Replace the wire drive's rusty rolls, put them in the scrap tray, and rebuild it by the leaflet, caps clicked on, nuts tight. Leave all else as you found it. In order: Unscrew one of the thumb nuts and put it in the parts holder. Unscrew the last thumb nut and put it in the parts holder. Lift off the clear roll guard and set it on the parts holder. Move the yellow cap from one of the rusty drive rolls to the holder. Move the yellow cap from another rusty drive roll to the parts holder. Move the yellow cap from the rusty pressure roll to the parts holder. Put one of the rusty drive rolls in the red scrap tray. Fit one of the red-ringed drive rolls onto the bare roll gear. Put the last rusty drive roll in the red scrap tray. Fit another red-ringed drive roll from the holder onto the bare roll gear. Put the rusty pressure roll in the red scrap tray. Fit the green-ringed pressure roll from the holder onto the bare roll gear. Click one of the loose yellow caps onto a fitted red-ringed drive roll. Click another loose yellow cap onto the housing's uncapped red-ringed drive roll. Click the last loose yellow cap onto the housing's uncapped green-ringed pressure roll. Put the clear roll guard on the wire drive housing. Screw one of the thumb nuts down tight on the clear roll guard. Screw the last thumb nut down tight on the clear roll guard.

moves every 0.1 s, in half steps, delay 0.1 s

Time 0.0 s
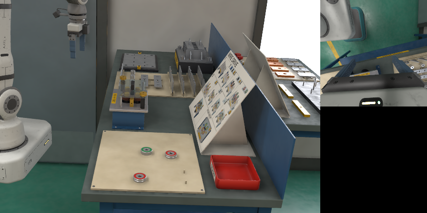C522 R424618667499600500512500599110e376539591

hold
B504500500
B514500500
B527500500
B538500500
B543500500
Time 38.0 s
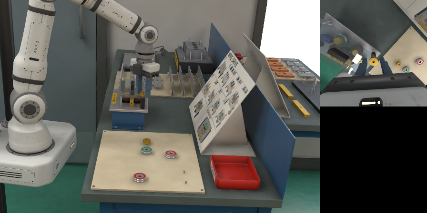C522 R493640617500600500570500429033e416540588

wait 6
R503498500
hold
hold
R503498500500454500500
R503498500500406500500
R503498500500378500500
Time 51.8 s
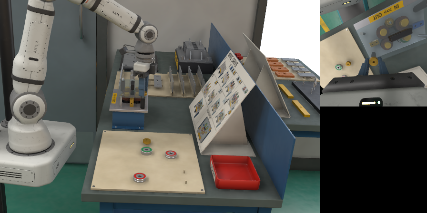C522 R493639617500600500517500599025e415540588

R504500499499370499500
R504500499499370499500
R503500500500370500500
R504500502500368500500
R504500502500368500500
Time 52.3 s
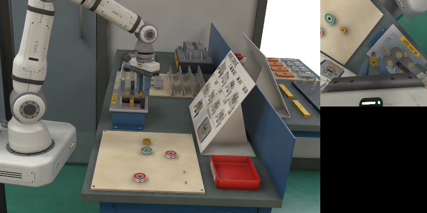C522 R493639617500600500419500559025e415540588

R504500502500368500500
R501500501500370500500
R501500501500370500500
R501500501500370500500
R501500501500370500500
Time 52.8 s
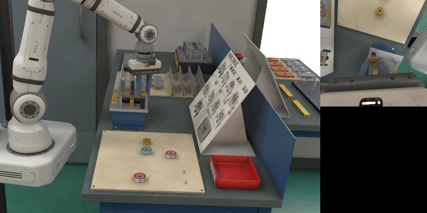C522 R493639617500600500413500452025e415540588

R501500501500374500500
R501500501499386501510
R500500500499426501500
R500500500500468500500
hold
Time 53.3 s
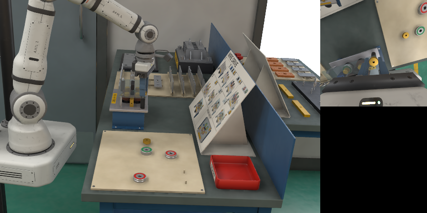C522 R493639617500600500482500402031e415540588

R500498500500508500500
R500498500500548500500
R500500500500592500500
R500500500500618500500
R500500500500626500500
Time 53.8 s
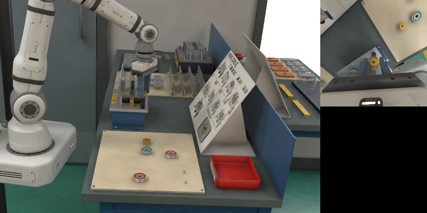C522 R493639617500600500444500417035e415540588

R500500500500628500500
R499500499500628500500
R500500500500628500500
R500500500500628500500
R500500500499628499500
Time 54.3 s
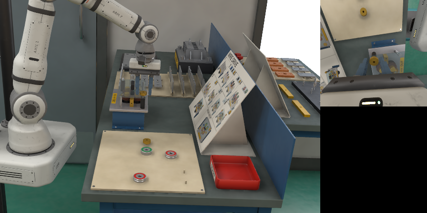C522 R494639617500600500401500513035e415540588

R500500500499628499500
R500500500501628499500
R500500500501630499500
R500500500501630499500
R500498500500628500500
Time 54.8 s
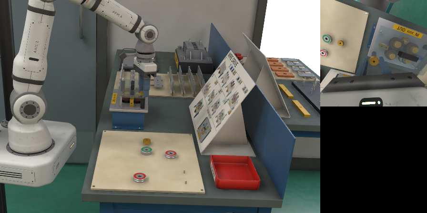C522 R494639617500600500469500595035e415540588

R500498500500628500500
R500500500500628500500
R499500501501628499500
R500500500501628499500
R499500499500628500500
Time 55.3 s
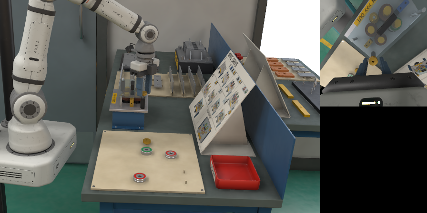C522 R494639617500600500572500569035e415540588

R500500500500628500500
R500500500500630500500
R500498500500628497500
R500500500499626499500
R500500500500614500465
